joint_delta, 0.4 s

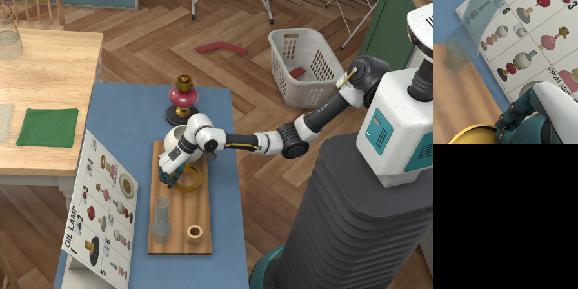R joints 26 7 84 16 -73 -15, 578 -256 852, 0 0 -100, 97 25 0, 0, tips 16 42 124, 22 52 126, 5 52 125, -13 46 121, -28 49 109. Torso joints 382. Base. Camera 863 707 2121, -28 -63 -73, -95 31 9

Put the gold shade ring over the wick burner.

R542529603399343718500t505537479i497476488m500489494r501497498l500501500 B500500500
